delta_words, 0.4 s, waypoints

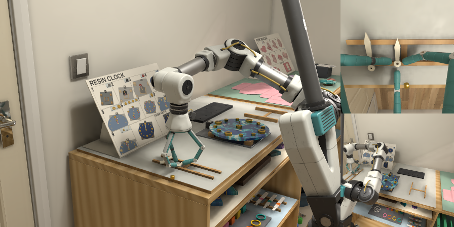R 26 582 1213, 0 100 0, 42 0 -91, 26, tips 0 -19 168, 17 9 167, -17 9 168. Base. Camera 1418, 0 30 95, 100 0 0

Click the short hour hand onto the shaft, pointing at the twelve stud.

R right 1 down 5 close 1t500501500i499500500m501499500 B500500500
